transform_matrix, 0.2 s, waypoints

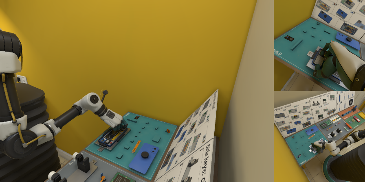R 368 -367 19, 34 10 -94, 23 -97 -2, 22, tips 17 21 107, 17 71 108, 6 45 64, -10 42 58, -22 41 52. Base. Camera -161 -843 521, 77 52 -37, 56 -83 1
matrix: 0.913 0.229 0.337 0.368 0.206 -0.973 0.102 -0.367 0.351 -0.024 -0.936 0.019; gripper: 0.022; thumb: 0.017 0.021 0.107; index: 0.017 0.071 0.108; middle: 0.006 0.045 0.064; ring: -0.010 0.042 0.058; little: -0.022 0.041 0.052
base: 0.000 0.000 0.000

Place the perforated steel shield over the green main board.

gripper: 0.023; thumb: 0.017 0.020 0.107; index: 0.016 0.074 0.108; middle: 0.006 0.044 0.069; ring: -0.010 0.040 0.061; little: -0.021 0.039 0.055
